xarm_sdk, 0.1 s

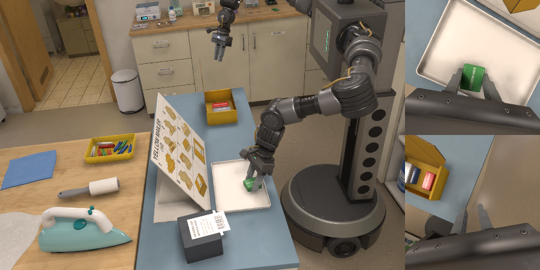R 568 -288 164, 29 20 -94, 59 -81 1, 25. L 502 523 22, 33 9 -94, 28 -96 0, 44. Base. Camera 600 1461 882, 5 -83 -56, -99 2 -11
right.set_servo_cartesian([568.4, -288.3, 163.6, 179.6, -20.6, 36.5])
right.set_gripper_position(190)
left.set_servo_cartesian([501.8, 522.8, 22.0, 179.8, -20.2, 16.4])
left.set_gripper_position(339)
base.move(0.0, 0.0, 0.0)

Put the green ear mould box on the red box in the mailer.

right.set_servo_cartesian([568.4, -288.4, 163.6, 179.6, -20.6, 36.5])
left.set_servo_cartesian([502.0, 523.0, 27.3, 179.8, -20.3, 16.4])
left.set_gripper_position(264)
base.move(0.2, 0.0, 0.0)
